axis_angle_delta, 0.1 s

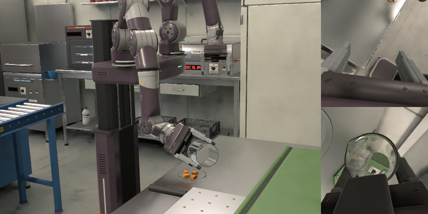R 471 -428 98, 94 -25 -25, 34 51 79, 72. L 320 62 282, 26 -63 -73, -92 -39 1, 94. Camera 924 -1491 491, -48 85 -21, 88 48 -3

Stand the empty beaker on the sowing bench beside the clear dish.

right position: 0.6 0.2 0.7; rotation: 0.90 0.26 -0.34 11.7; gripper: 6.3
left position: 0.0 0.0 0.0; rotation: -0.61 -0.79 0.12 0.1
